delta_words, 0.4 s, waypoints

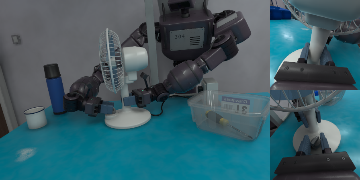R -142 301 820, 97 26 0, 0 -1 -100, 31. L -73 272 824, -95 1 -32, -32 0 95, 33. Camera 1113, -3 27 96, 99 11 0

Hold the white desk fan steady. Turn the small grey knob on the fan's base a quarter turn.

R away 2 cw 3 close 31 L right 1 near 4 ccw 1 close 4
